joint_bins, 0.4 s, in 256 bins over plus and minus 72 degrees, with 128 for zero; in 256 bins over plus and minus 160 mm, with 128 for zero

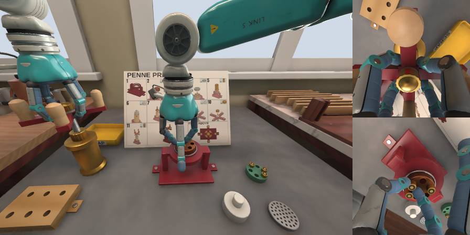R joints 88 22 -88 91 -93 76 -6, 409 -7 111, 0 -2 -100, 4 -100 2, 9, tips 0 -11 123, 82 0 119, 0 11 123, -85 0 118. L joints 75 66 -72 114 -90 83 140, 423 257 181, 0 -1 -100, 22 97 -1, 29, tips 0 19 122, 23 0 122, 0 -23 122, -19 0 122. Torso joints 445. Base. Head 0 28. Camera 168 0 306, 88 0 -47, 0 -100 0

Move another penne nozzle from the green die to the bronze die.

128 128 128 128 128 128 128 27 128 122 130 128 128 128 128 136 131 129 128 129 128 128 128 128 128 128 128 28 128 128 128 128 128 128 128 128 128 128 128 128 128 128 128 128 128 128
